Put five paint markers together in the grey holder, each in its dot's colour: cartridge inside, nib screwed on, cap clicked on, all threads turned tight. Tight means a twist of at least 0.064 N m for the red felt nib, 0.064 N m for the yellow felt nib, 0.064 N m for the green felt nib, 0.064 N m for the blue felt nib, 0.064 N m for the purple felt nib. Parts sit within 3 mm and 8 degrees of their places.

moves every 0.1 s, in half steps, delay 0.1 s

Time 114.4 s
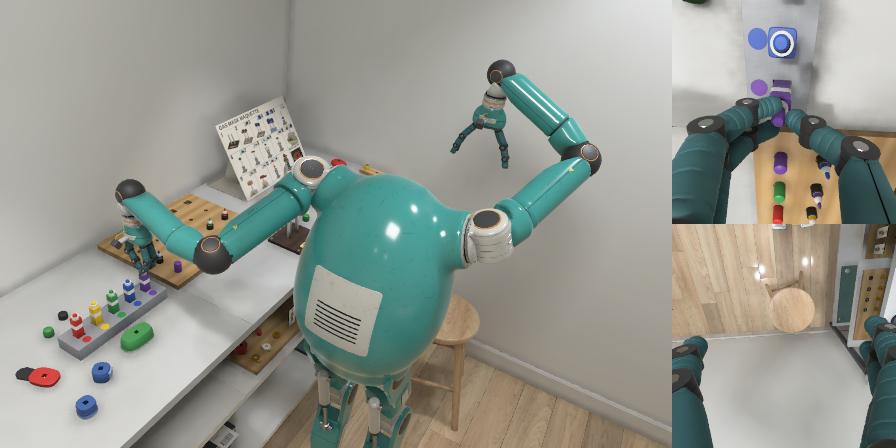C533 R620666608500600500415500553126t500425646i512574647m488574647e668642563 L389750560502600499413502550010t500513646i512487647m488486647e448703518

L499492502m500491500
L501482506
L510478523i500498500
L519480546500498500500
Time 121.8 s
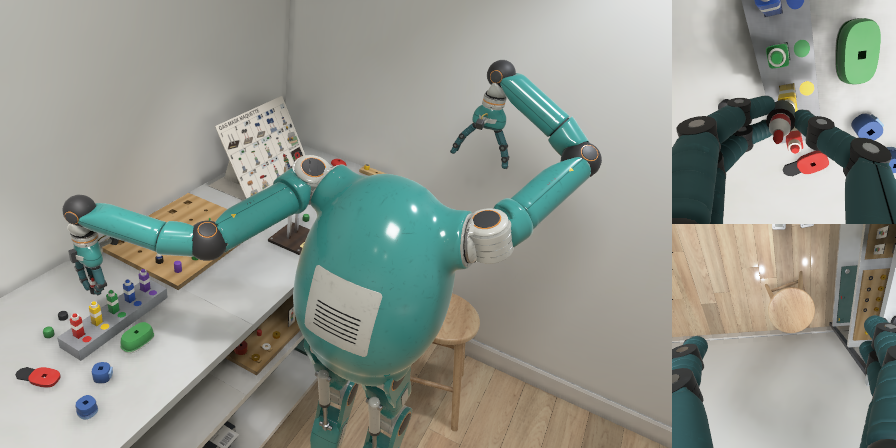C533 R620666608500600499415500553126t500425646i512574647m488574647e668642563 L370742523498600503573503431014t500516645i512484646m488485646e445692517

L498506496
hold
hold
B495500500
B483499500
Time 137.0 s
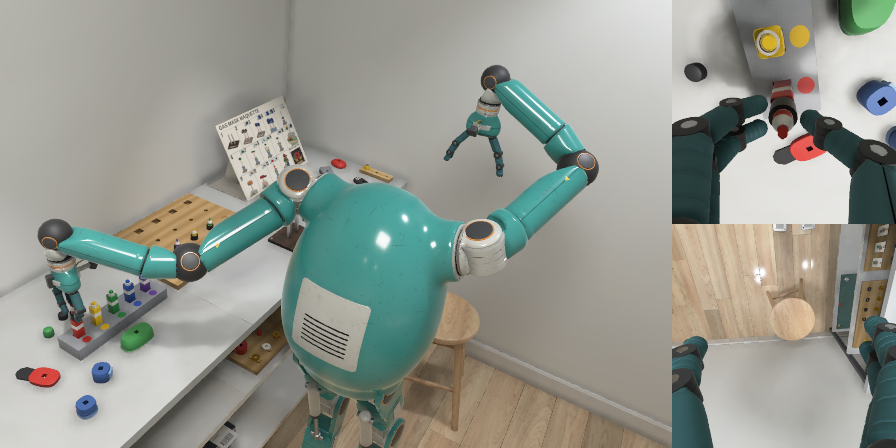C533 R613666595500600499415500553126t500425646i512574647m488574647e661642550 L362750510500600500572500431027t500522645i512478647m488478647e435709516

Lt500499500i500502500m500502500
Lt500495500i500505500m500505500
L500502500i500505500
Lt500495500i500505500m500505500
L500502500500502500500t500498500i500505500m500505500
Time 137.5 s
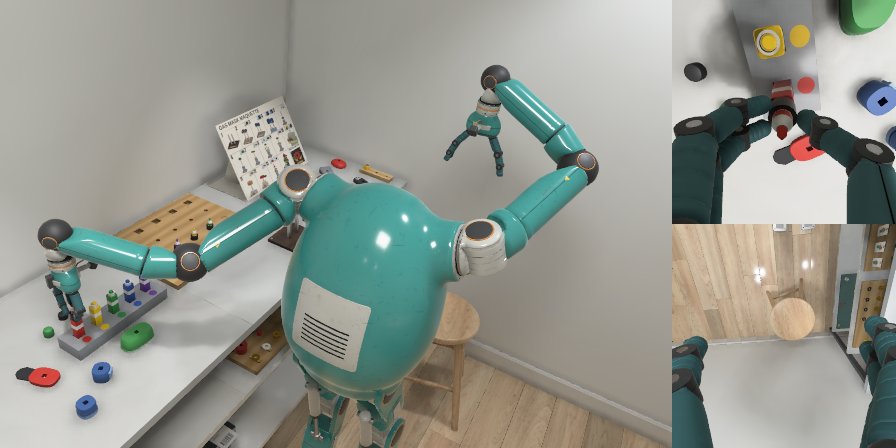C533 R613666595500600500415500553126t500425646i512574647m488574647e661642550 L362750510500600500572500431019t500518646i512482647m488483647e434708516

L500502500500536500500t500501500i500500499m500505500e504488488
L500502500500582500500t500501500m500505500
L498502499502610501500m500505500
L498500499502616501500t500498500i500501500m500501500e502484488
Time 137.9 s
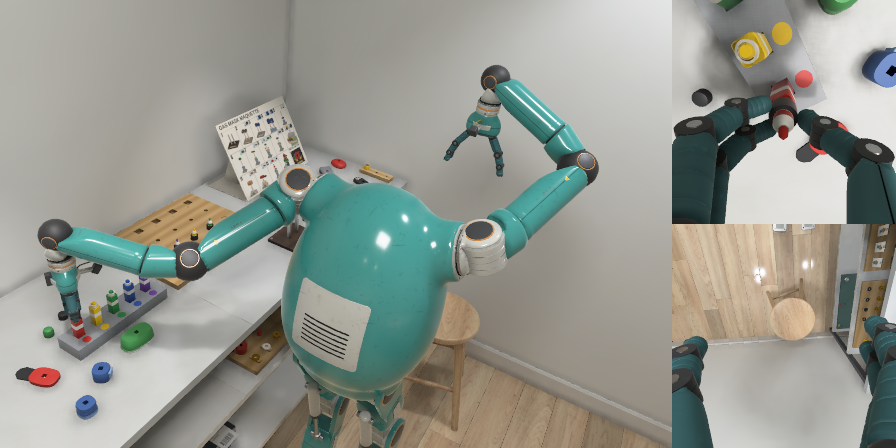C533 R613666595500600500415500553126t500425646i512574647m488574647e661642550 L362750510500600500528500404017t500519646i512482646m488489647e435705513

L498500499502616501500t500493498i500505499m500503499
L497500500502618501500t500488496i500509498m500506497
L497500500500618503500t500487494i500512496m500508496e501492496
L499500502500618503500t500488495
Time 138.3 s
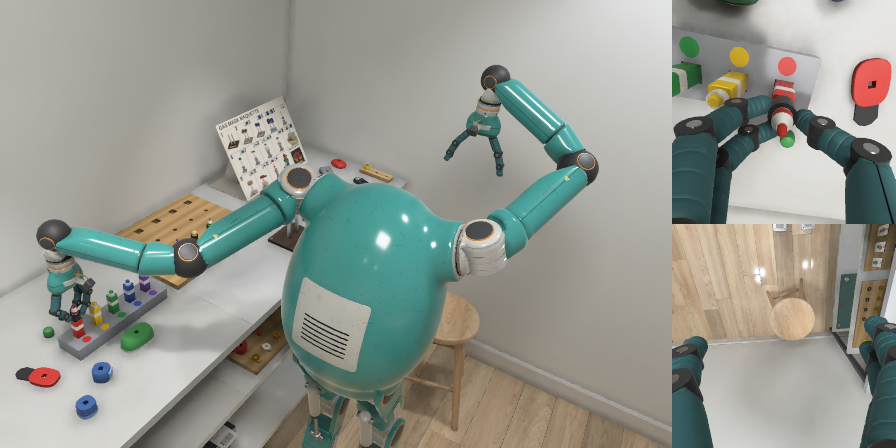C533 R613666595500600500415500553126t500425646i512574647m488574647e661642550 L362750510500600500443500418013t500516645i512482647m488490646e435702512

L499500502502618501500i500513496m500508497e501492496
L500498500502618501500
L498500503502618501500
L499500502500618503500e502490494
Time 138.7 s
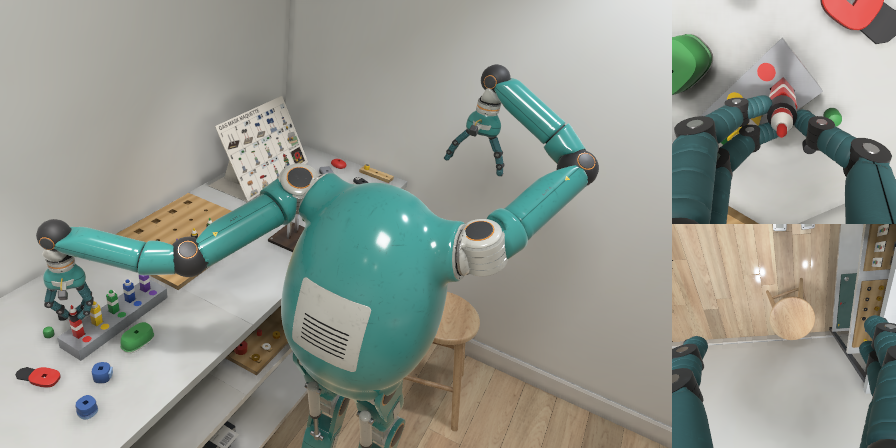C533 R613666595500600500415500553126t500425646i512574647m488574647e661642550 L361750510500600500400500493012t500516645i512482647m488491646e435699510

L500500503500618503500
L499500502500618503500
L500500500502618501500e501490496
L500500500502618501500
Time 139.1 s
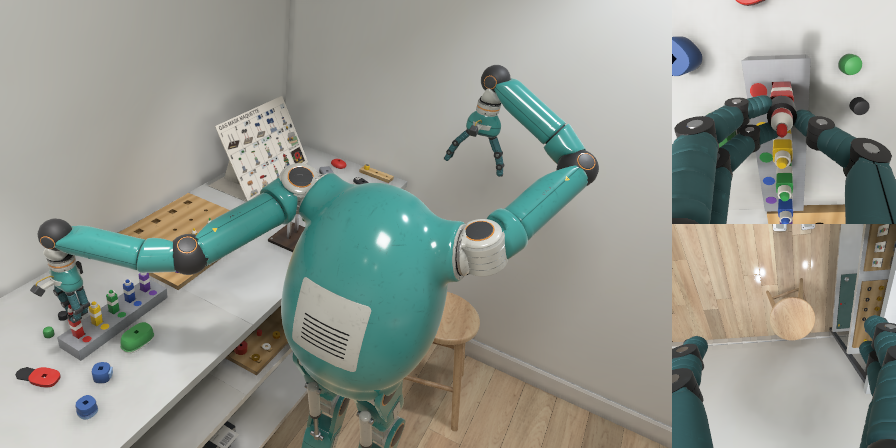C533 R613666595500600500415500553126t500425646i512574647m488574647e661642550 L362750510500600500433500574012t500516645i512482647m488491646e436697509

L499500502502616501500
L502500501502618501500e502492494
L502500501502618501500
L502500501502618501500
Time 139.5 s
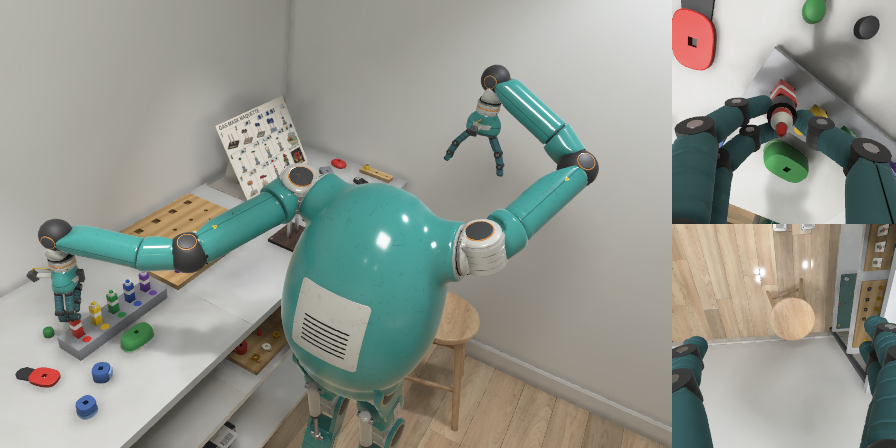C533 R613666595500600500415500553126t500425646i512574647m488574647e661642550 L362750510500600500515500599012t500516645i512482647m488491646e436694508

L502500501502618501500e501494496
L502500501502616501500
L499500502502582501500
L499500502500536500500i500514495m500506498
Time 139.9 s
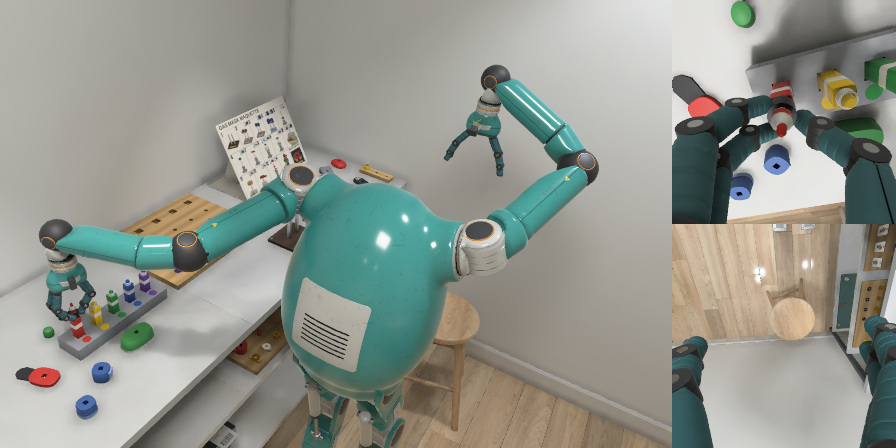C533 R613666595500600500415500553126t500425646i512574647m488574647e661642550 L362750510500600500581500559012t500516645i512483647m488491646e437692506

hold
hold
Lt500490497i500512496e500510503
L499498502t500495498i500505498m500503499
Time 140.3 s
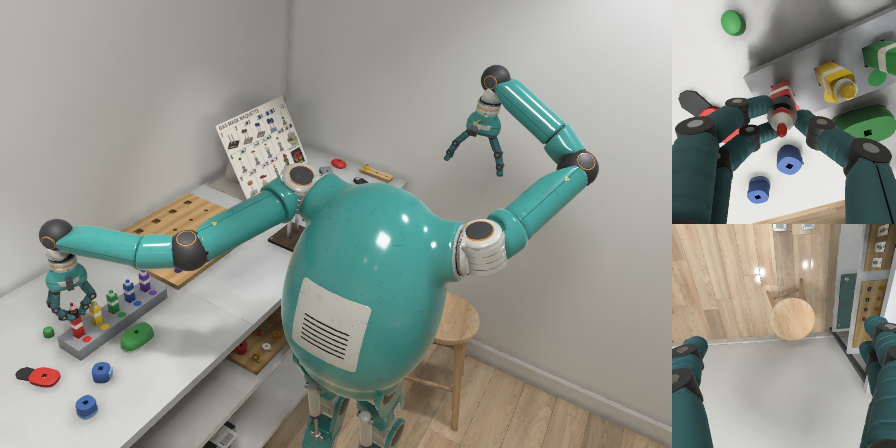C533 R613666595500600500415500553126t500425646i512574647m488574647e661642550 L362750510500600500583500556012t500516645i512483647m488491646e437693507

Lt500500499i500499500m500499500
L499498502500492500500t500501500i500498500m500498500e500508503
L499498502500454500500t500502500i500497500m500497500e499516507
L499496502500412500500t500503500i500496500m500496500
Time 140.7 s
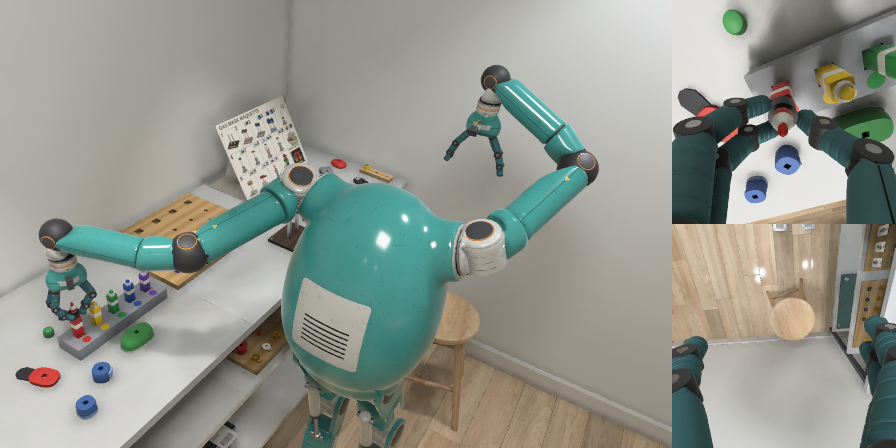C533 R613666595500600500415500553126t500425646i512574647m488574647e661642550 L362750510500600500574500568017t500519645i512481647m488489646e436695507

L499496502498392499500t500505500m500490500
L500496500500388497500t500505500i500499500m500489500e497510508
L498496499498388499500t500503500m500492500
L498498499498390499500t500499500m500497500e498512506
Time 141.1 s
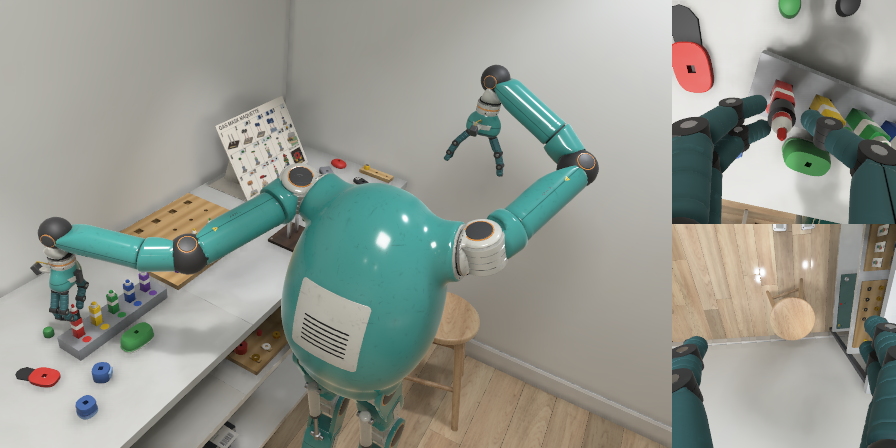C533 R613666595500600500415500553126t500425646i512574647m488574647e661642550 L362749511500600500499500600029t500524646i512478647m488479646e436697509

L498500499498390499500t500498500
L498502499500390500500e497516508
L498500499500390500500
L498500499498390499500
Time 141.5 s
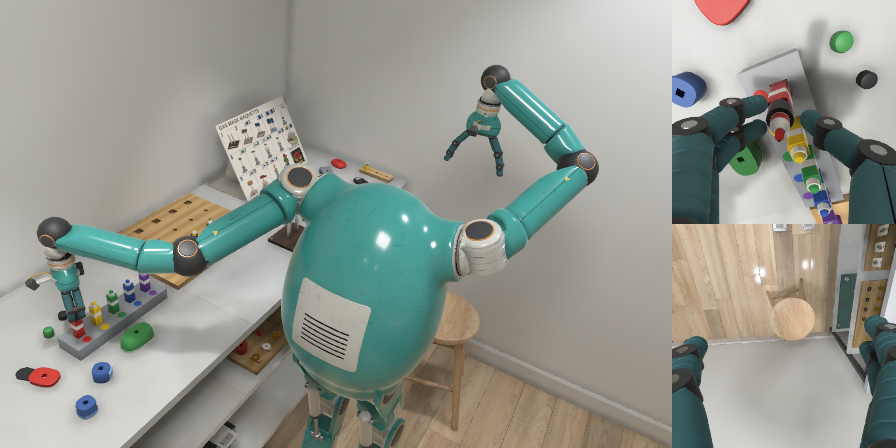C533 R613666595500600499415500553126t500425646i512574647m488574647e661642550 L362749510500600501425499567027t500522645i512478647m488478646e436700510

L498500499498388499500e498512509
L498500499498390499500
L500502497500390497500
L500500497498390499500
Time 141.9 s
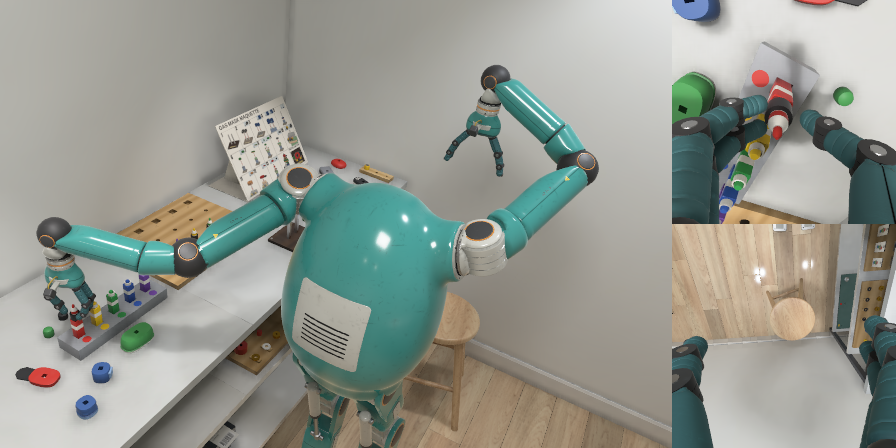C533 R613666595500600499415500553126t500425646i512574647m488574647e661642550 L361749510500600500401500489027t500522645i512478647m488478646e435701512

L501500498498390499500
L502500497498388499500e500516510
L501500498500390500500
L502500501500390500500
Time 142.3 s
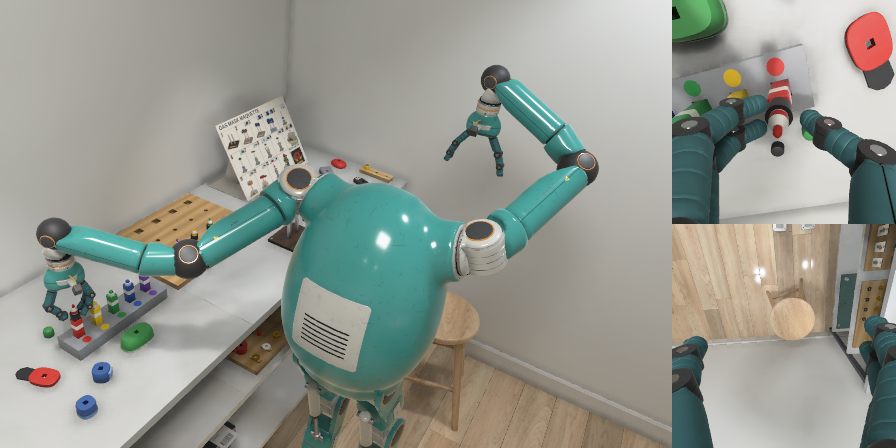C533 R613666595500600499415500553126t500425646i512574647m488574647e661642550 L361749510500600500442500418027t500522645i512478647m488478646e435704513

L503502500500388497500e497516513
L501502498500390497500
L502502501498390499500
L502502501498390499500e502506501
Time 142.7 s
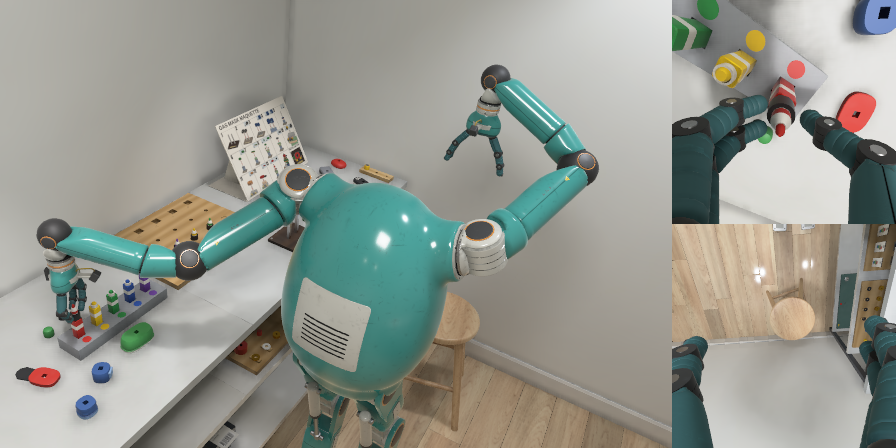C533 R613666595500600500415500553126t500425646i512574647m488574647e661642550 L362749510500600500523500403027t500522645i512478647m488478646e434707516

L503504500498390499500
L503504500500398500500
L502502501500436500500
L499500502501478498500
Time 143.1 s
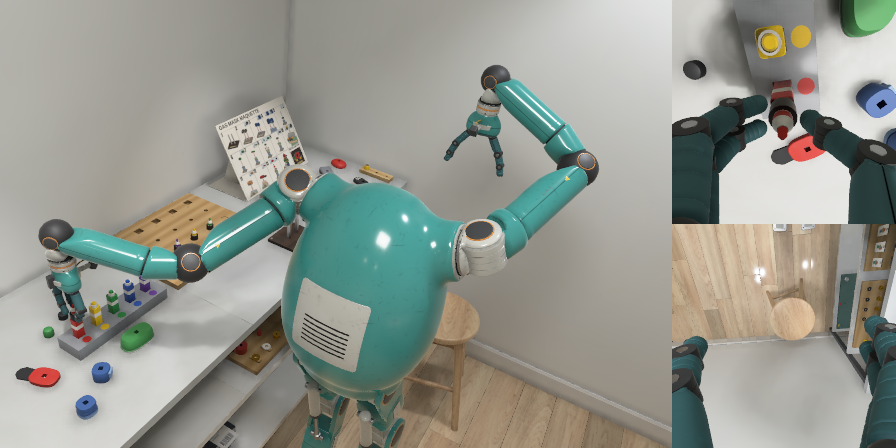C533 R613666595500600499415500553126t500425646i512574647m488574647e661642550 L362750510500600500579500439027t500522645i512478647m488478646e435709516

L499500502500496500500
L500500500
hold
Lt500496500i500505500m500504500
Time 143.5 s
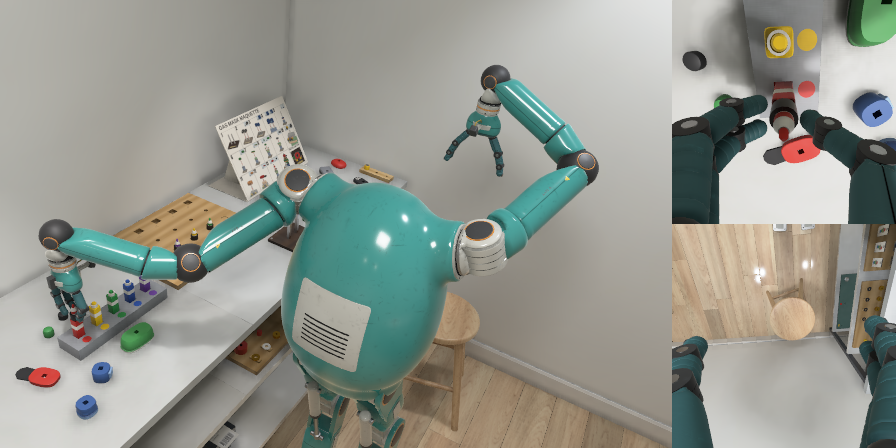C533 R613666595500600500415500553126t500425646i512574647m488574647e661642550 L362750510500600500581500441027t500522645i512478647m488478646e435709517

Lt500495500
L500502500t500495500i500506500m500504500
Lt500495500i500506500m500505500
L500502500500508500500t500500499i500501500
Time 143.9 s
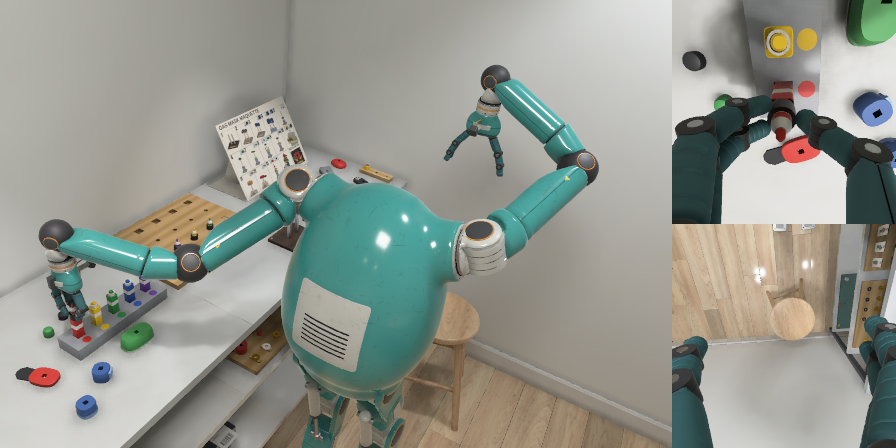C533 R613666595500600500415500553126t500425646i512574647m488574647e661642550 L362750510500600500580500441018t500518646i512483647m488483646e435709517

L498502499500550500500t500501500m500505500
L498502499500592500500i500500499m500505500e500486490
L498500499502610501500t500494498i500506498m500501499
L498500499502614501500t500488496i500510497m500503498e502484488
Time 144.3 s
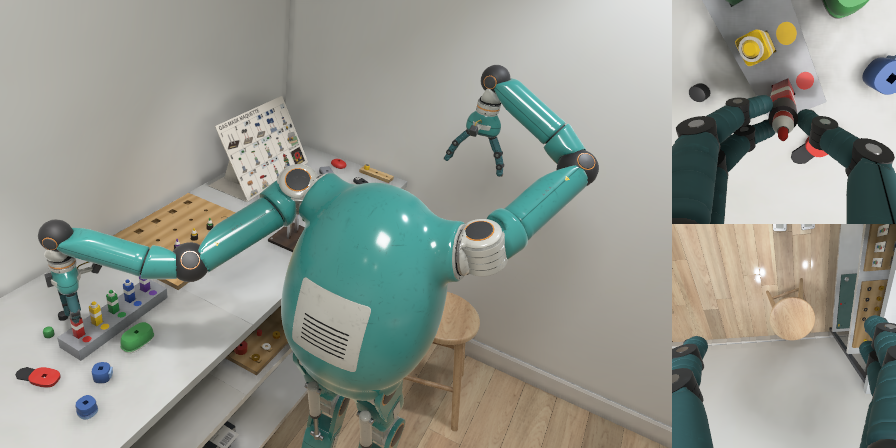C533 R613666595500600499415500553126t500425646i512574647m488574647e661642550 L362750510500600500535500406017t500519646i512483647m488487646e435706514

L498500499502616501500t500485495i500513496m500506497
L497500500502616501500t500487495m500508497
L498500499500616503500i500513495e502488491
L500500500500616503500i500514495
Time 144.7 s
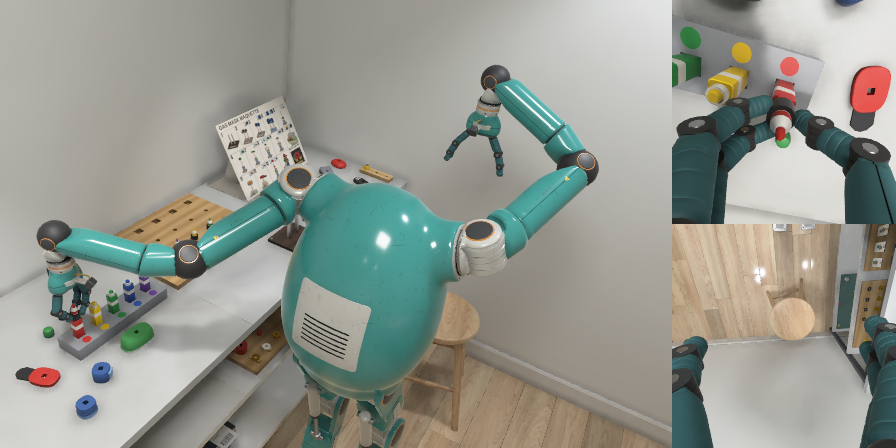C533 R613666595500600500415500553126t500425646i512574647m488574647e661642550 L362750509500600500450500413013t500516645i512483647m488488645e435703512

L498500503502616501500
L498500503500614500500e499488494
L499500502500614503500
L499500502500616503500
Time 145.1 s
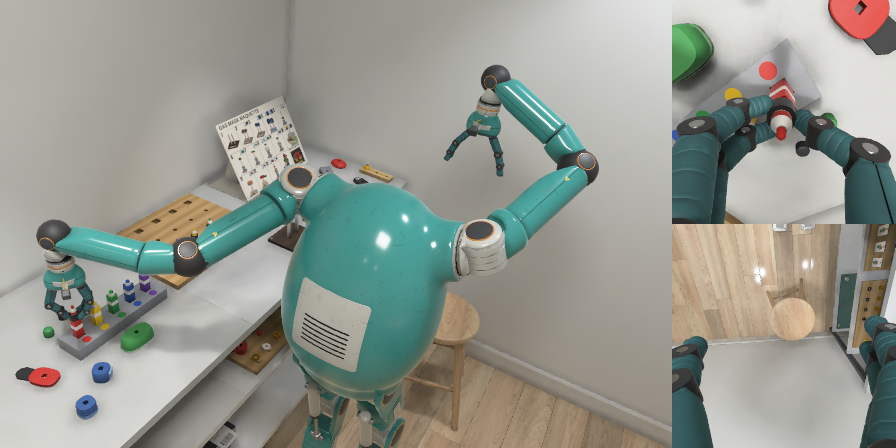C533 R613666595500600500415500553126t500425646i512574647m488574647e661641550 L361751510500600500401500483013t500516645i512483647m488488645e435700510

L500498500502616501500e501488496
L500500503502616501500
L500500503502616501500
L502500501502616501500e502492494
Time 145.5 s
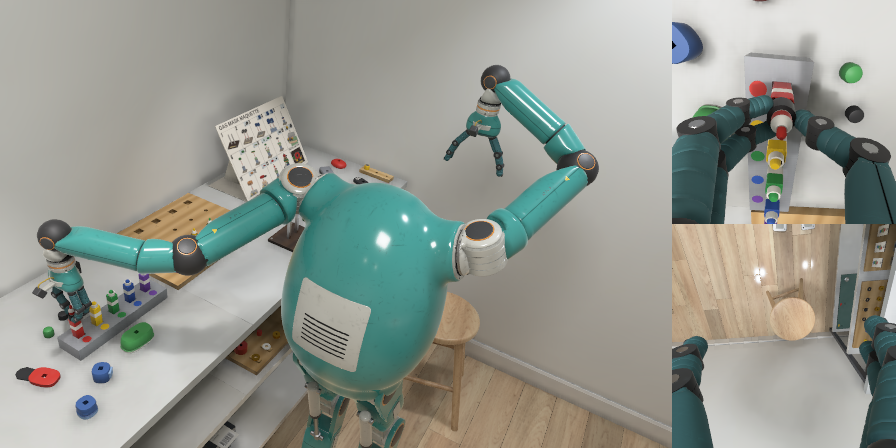C533 R613666595500600499415500553126t500425646i512574647m488574647e661642550 L362751510500600500424500565013t500516645i512483647m488488645e436697509

L502500501502616501500
L502500501500616503500
L502500501500616503500e504492495
L502500501502614501500
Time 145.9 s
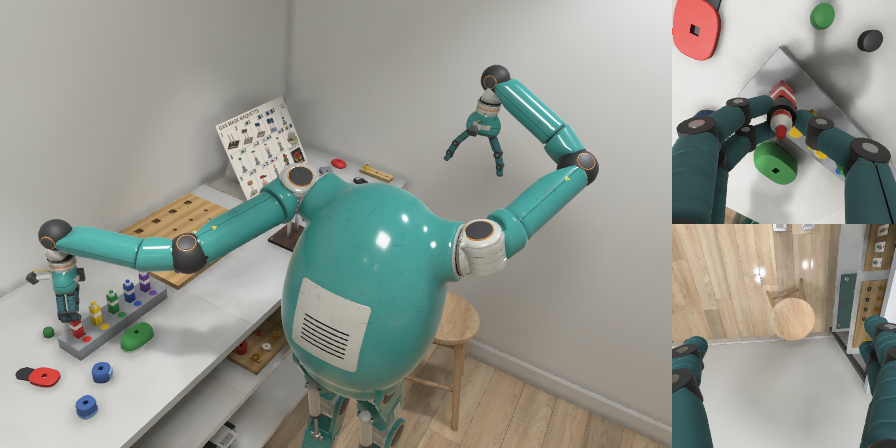C533 R613666595500600500415500553126t500425646i512574647m488574647e661642550 L362751510500600499502501600013t500516645i512483647m488488645e436695508

L502500501503606500500
L503500500502596501500e499498494
L501500498502586501500
L501500498500576500500
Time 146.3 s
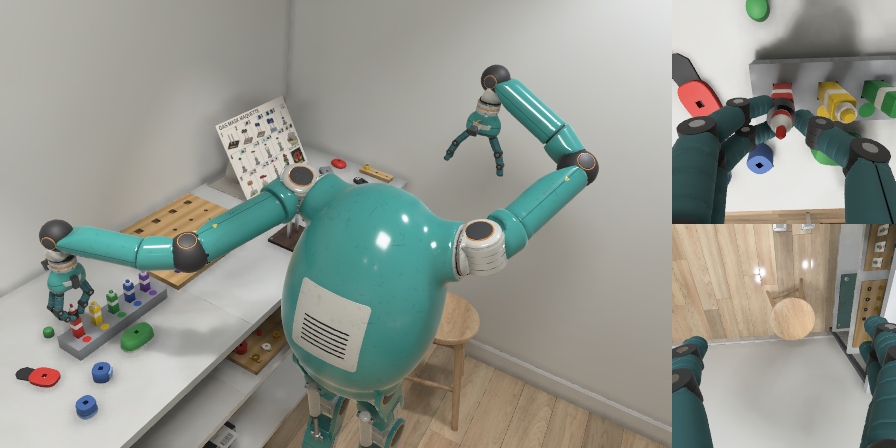C533 R613666595500600500415500553126t500425646i512574647m488574647e661642550 L362751510500600500569500572013t500516645i512483647m488488645e437694507

L500500500500570500500t500493497i500511496m500503499
L500500500500562500500
L500500500500538500500
L500500500t500492497
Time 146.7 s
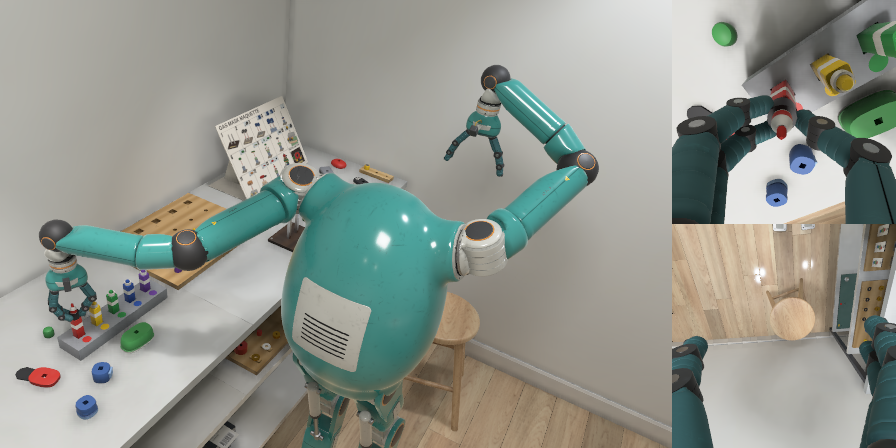C533 R613666595500600499415500553126t500425646i512574647m488574647e661642550 L362751510500600500593500537014t500517645i512484647m488488645e437692506

hold
hold
L500500500500516500500
L501500498502534501500e500504500
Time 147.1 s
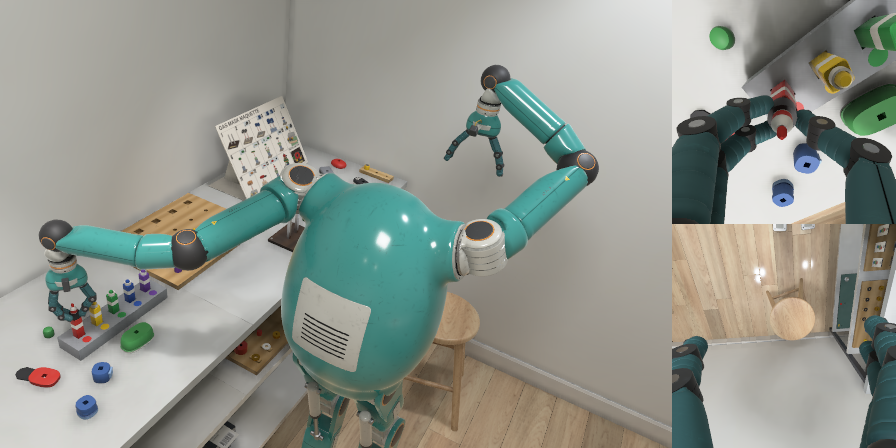C533 R613666595500600500415500553126t500425646i512574647m488574647e661642550 L362751510500600500595500532014t500517645i512484647m488488645e437692506

L501500498502538501500
L500500500500532500500
L500500500500518500500
L500500500500506500500t500491497
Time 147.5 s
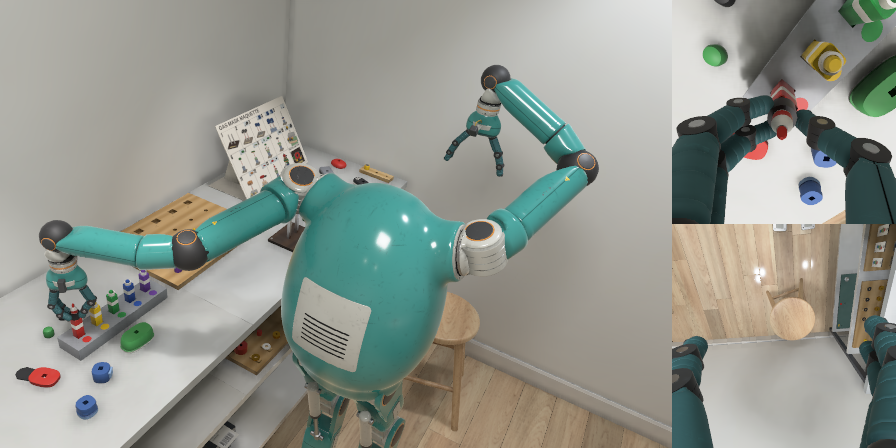C533 R613666595500600500415500553126t500425646i512574647m488574647e661642550 L363751510500600500600500510014t500517645i512484647m488488645e437692506

Lt500489496i500512496
Lt500488495i500513495m500504498
Lt500491497i500510497m500504499
L499498502t500497499i500504499m500501500
Lt500501500i500499500m500499500
Lt500502500i500498500m500498500
L500498500500492500500t500503500i500497500m500496500
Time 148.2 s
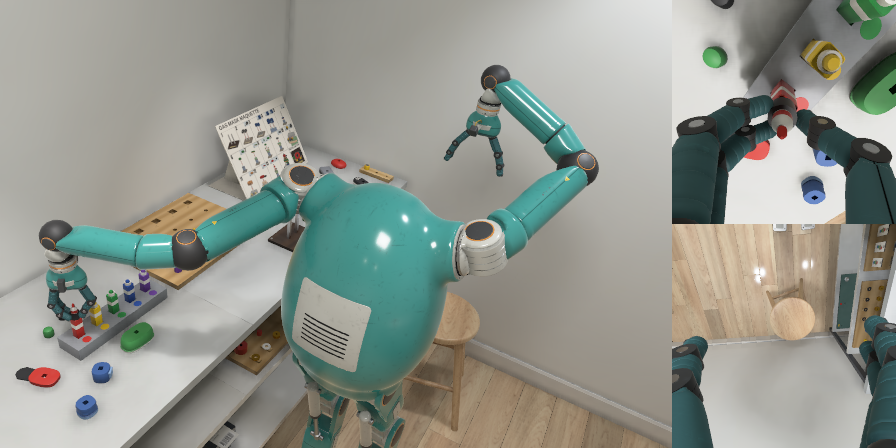C533 R613666595500600500415500553126t500425646i512574647m488574647e661642550 L362751510500600500600500510016t500518645i512482647m488487646e437692506

L500496500500452500500t500504500i500496500m500495500
L499494502498408499500e499518504
L499496502498386499500m500496501e498528509
L499498502498382499500m500496501
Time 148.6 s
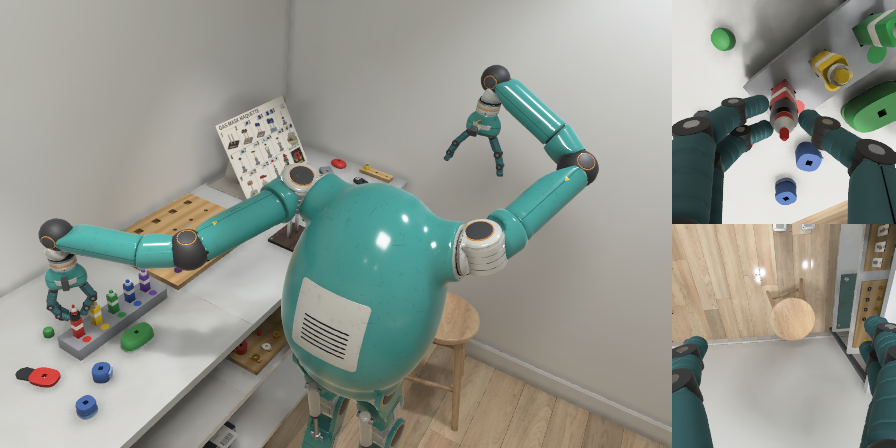C533 R613666595500600500415500553126t500425646i512574647m488574647e661642550 L362750510500600500584500554024t500522646i512479647m488483646e436695507

L498496499498384499500e499512507
L499500502500384500500
L499502502500382500500
L497500500498384499500m500499500e495512509
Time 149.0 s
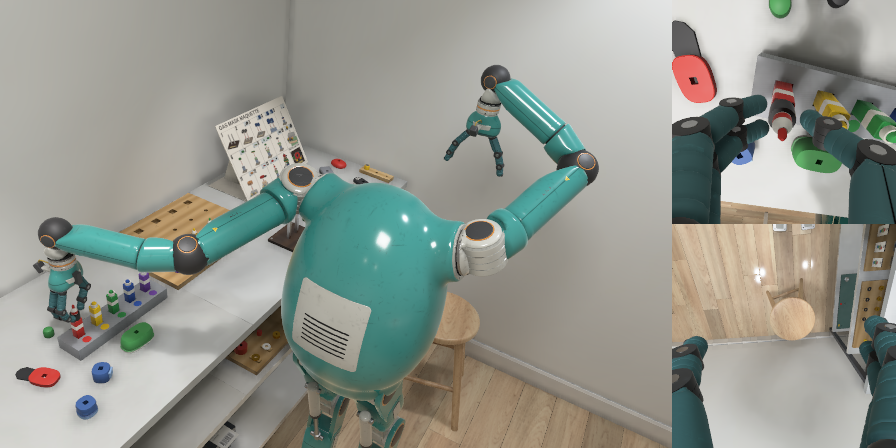C533 R613666595500600500415500553126t500425646i512574647m488574647e661642550 L362749511500600500511500599026t500522646i512478647m488480646e436697508

L498500499500384497500
L497500500498384499500e497514510
L498500499498382499500
L498500499498382499500i500501499e497514510
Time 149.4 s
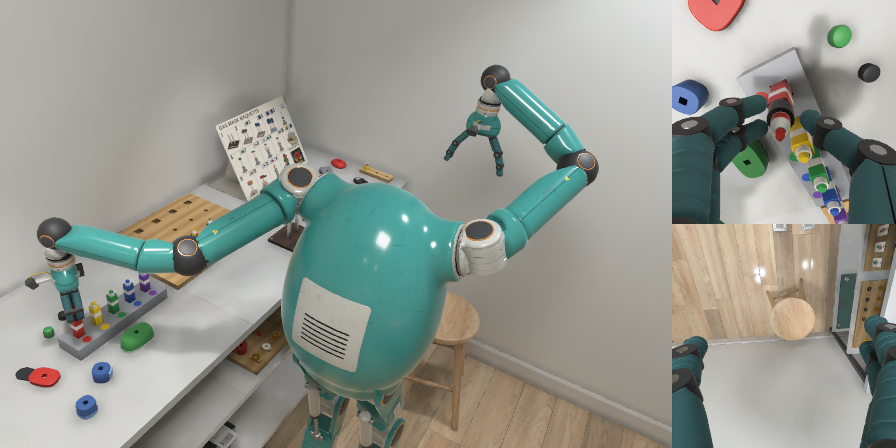C533 R613666595500600500415500553126t500425646i512574647m488574647e661642550 L361749510500600500430500572027t500522646i512478647m488479647e435700510

L500500497498384499500
L501500498498384499500
L500500497498382499500
L500500497500382500500
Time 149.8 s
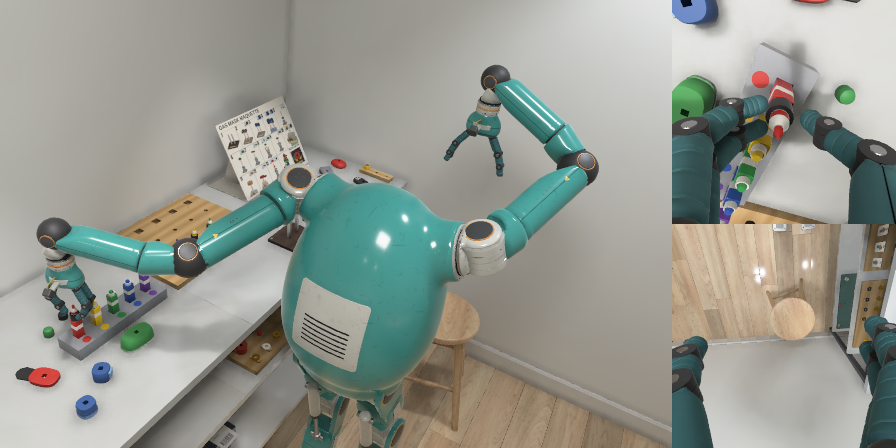C533 R613666595500600500415500553126t500425646i512574647m488574647e661642550 L361749510500600500400500491026t500522646i512479646m488479647e435702512

L501500498500384500500e500518510
L501502498500384497500
L500504500500384497500
L503504500498384499500e498518512
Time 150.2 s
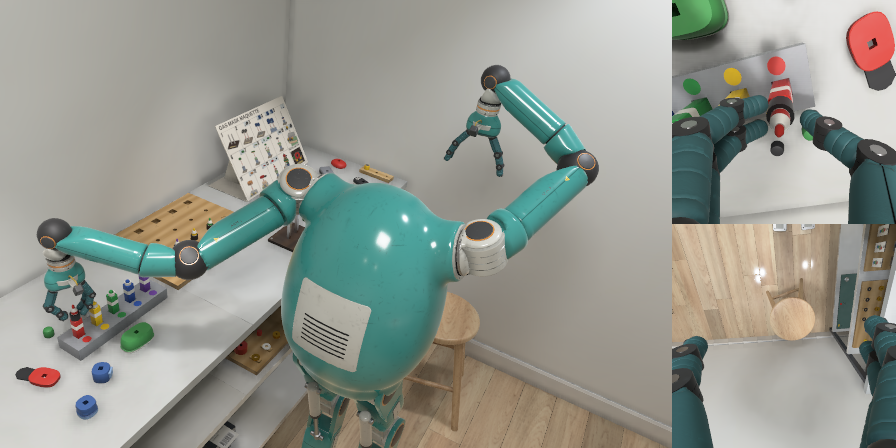C533 R613666595500600499415500553126t500425646i512574647m488574647e661642550 L361749510500600500444500417026t500522646i512479646m488479647e435704514

L503504500498382499500
L503504500498390499500e498520516
L500502500500432500500
L499500502500478500500
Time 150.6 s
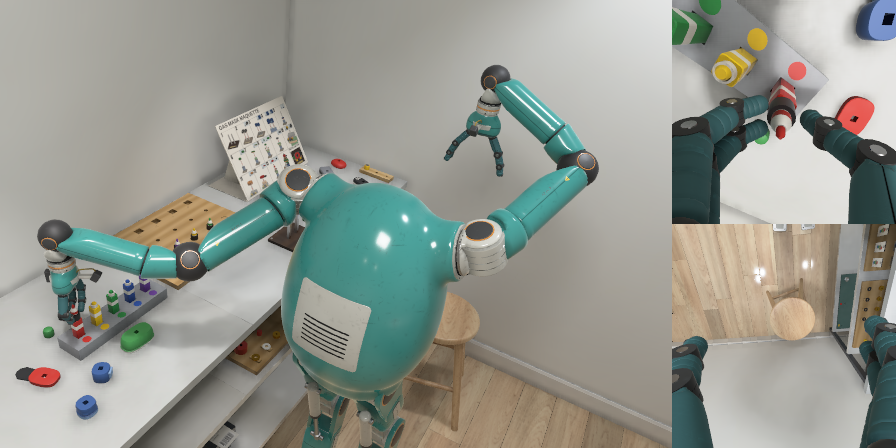C533 R613666595500600500415500553126t500425646i512574647m488574647e661642550 L362750509500600500523500403026t500522646i512479646m488479647e434709517

L500500500
hold
Lt500496500i500503500m500504500
Lt500495500i500504500m500505500
L500502500t500495500
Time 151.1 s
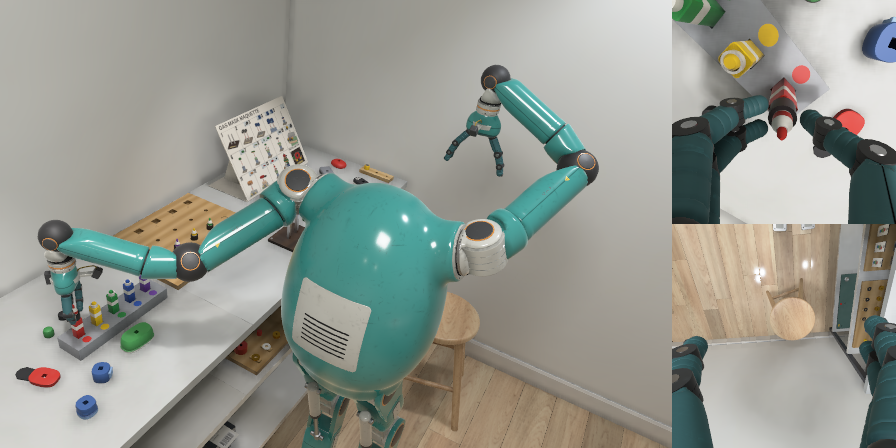C533 R613666595500600500415500553126t500425646i512574647m488574647e661642550 L362750510500600500526500404023t500521646i512480646m488480647e434709517

Lt500495500i500504500m500505500e502494494
L500502500500506500500t500499500i500501500m500505500
L498500499500544500500i500499500m500505500
L499500502502584501500t500496498i500502499m500501499
